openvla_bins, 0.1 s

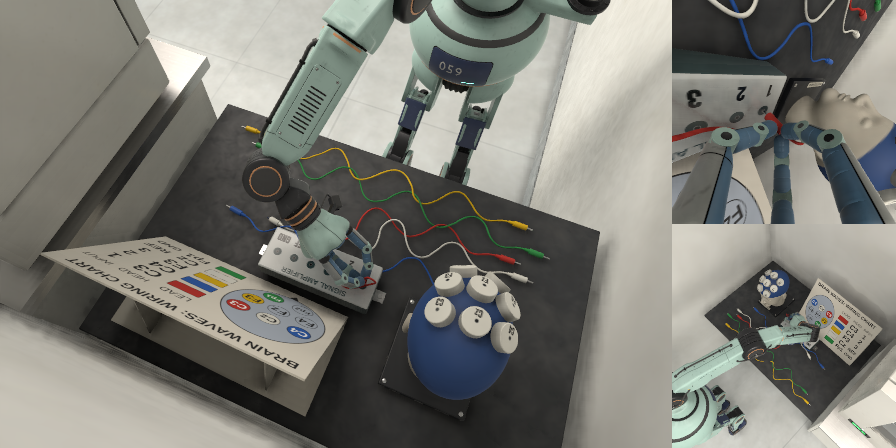R 45 95 779, 62 70 37, 51 1 -86, 6, tips 0 -18 146, 8 0 144, -7 1 144. Base. Camera 839, -1 -42 -91

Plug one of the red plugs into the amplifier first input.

127 129 129 128 128 128 6 128 128 128 128 128 128 128 128 128 128 128 128
